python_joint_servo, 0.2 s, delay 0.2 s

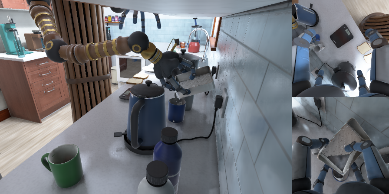R joints -4 54 -48 64 66 -58 85, 804 314 180, 17 77 -62, 78 -49 -39, 105, tips 0 -62 178, 32 0 171, 1 63 179, -62 0 179. L joints -62 100 67 147 -101 -100 -33, 443 246 402, 23 -13 -96, -60 -80 -3, 195, tips 0 110 179, 110 0 179, 0 -110 179, -110 0 179. Torso joints 472. Camera 1360 -172 434, -81 41 -43, 45 90 1
right.servo_j([-0.063, 0.937, -0.844, 1.123, 1.144, -1.021, 1.484])
right.gripper.move(0.105)
right.move_thumb(0.000, -0.062, 0.178)
right.move_index(0.032, 0.000, 0.171)
right.move_middle(0.001, 0.063, 0.179)
right.move_ring(-0.062, 0.000, 0.179)
left.servo_j([-1.083, 1.751, 1.172, 2.571, -1.759, -1.745, -0.581])
left.gripper.move(0.195)
left.move_thumb(0.000, 0.110, 0.179)
left.move_index(0.110, 0.000, 0.179)
left.move_middle(0.000, -0.110, 0.179)
left.move_ring(-0.110, 0.000, 0.179)
torso.move(0.472)

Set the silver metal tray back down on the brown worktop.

right.servo_j([-0.109, 1.021, -0.882, 1.044, 1.134, -1.125, 1.445])
right.gripper.move(0.091)
right.move_thumb(0.001, -0.039, 0.172)
right.move_middle(-0.007, 0.027, 0.168)
right.move_ring(-0.034, 0.001, 0.172)
